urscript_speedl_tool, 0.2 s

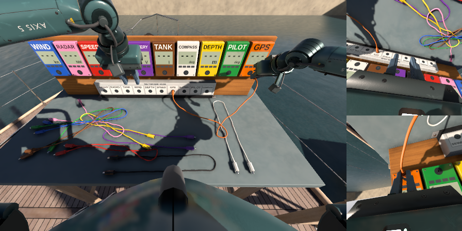R 367 281 518, 1 71 71, -100 1 0, 12. L -146 229 393, 0 94 35, -100 0 0, 31. Base. Head 0 46. Camera 440, 0 72 70, 100 0 0

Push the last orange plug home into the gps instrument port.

speedl(in_tool([-0.023, -0.002, 0.023, 0.00, 0.00, 0.00]), a=5) # right
rq_move(255) # right
speedl(in_tool([0.000, 0.000, 0.000, 0.00, 0.00, 0.00]), a=5) # left
rq_move(184) # left
set_base([0.000, 0.000, 0.00])
set_head([0.00, 0.00])
